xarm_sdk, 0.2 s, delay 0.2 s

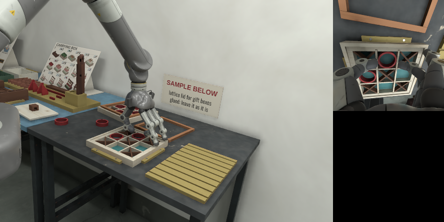R 571 235 34, 6 -9 -99, 49 -87 11, 49, tips 0 -39 160, 30 99 174, 0 34 160, -30 100 174. Camera 175 -613 447, 49 81 -31, 87 -48 11
arm.set_servo_cartesian([570.8, 235.3, 34.4, 173.8, -0.7, 29.3])
arm.set_gripper_position(273)
arm.move_thumb(0.0, -38.5, 159.8)
arm.move_index(30.3, 99.1, 174.0)
arm.move_middle(0.0, 33.8, 159.8)
arm.move_ring(-30.3, 99.6, 174.2)

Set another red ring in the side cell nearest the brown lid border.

arm.set_servo_cartesian([570.6, 234.1, 40.3, 180.5, 0.0, 29.3])
arm.set_gripper_position(279)
arm.move_thumb(0.0, -37.8, 160.3)
arm.move_index(30.3, 119.1, 161.2)
arm.move_middle(0.0, 35.5, 161.8)
arm.move_ring(-30.3, 117.9, 162.5)
